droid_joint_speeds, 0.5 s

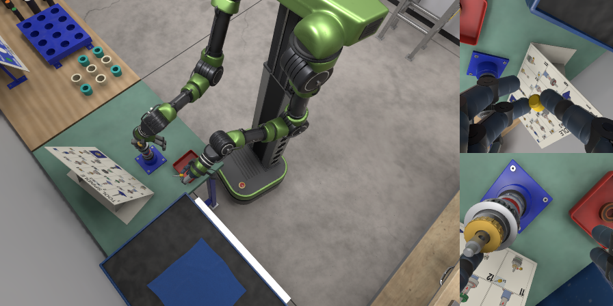R joints -25 17 87 -32 -80 -127, 588 -48 1051, 0 0 -100, -87 49 0, 102, tips 0 -60 145, 12 59 146, -12 59 147. L joints -4 -14 126 -18 -52 -126, 525 183 1130, 51 -27 -82, 75 61 26, 12, tips 0 12 146, 12 -24 147, -12 -11 147. Torso joints 832. Base. Camera 591 595 2257, -23 -33 -92, -86 51 3

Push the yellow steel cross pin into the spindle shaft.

[0.07, -0.09, 0.13, 0.04, 0.02, -0.10, 0.19, 0.000, 0.000, 0.000, 0.000, 0.000, 0.000, 0.000, 0.000, 0.000, 0.00, -0.01, 0.01, 0.00, 0.00, 0.00, 1.00, 0.000, 0.000, 0.000, 0.000, 0.000, 0.000, 0.000, 0.000, 0.000, 0.000, 0.000, 0.000, 0.002]
